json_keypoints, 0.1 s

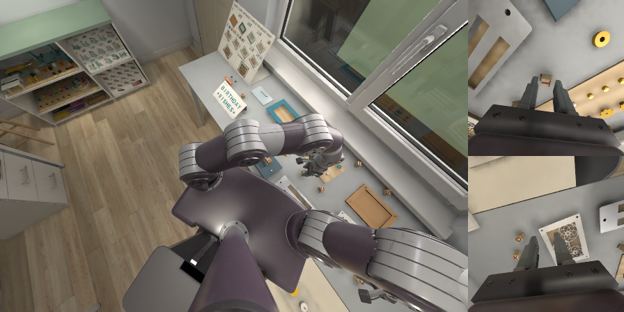R 58 -456 127, 0 0 -100, 50 87 0, 32. L 361 -183 46, 0 1 -100, 97 25 0, 32. Base. Camera -11 25 815, 31 18 -93, 50 -87 0
{"right": {"points": [58.5, -455.7, 247.0, 45.3, -478.3, 127.1, 71.2, -433.5, 127.0]}, "left": {"points": [361.8, -184.5, 165.9, 386.6, -176.6, 45.9, 336.4, -189.5, 45.9]}, "base": [0.0, 0.0, 0.000]}

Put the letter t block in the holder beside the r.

{"right": {"points": [58.7, -455.5, 247.0, 45.4, -478.2, 127.1, 71.3, -433.4, 126.9]}, "left": {"points": [363.2, -184.3, 151.4, 388.1, -176.4, 31.5, 338.0, -189.5, 31.4]}, "base": [0.0, -0.1, 0.000]}
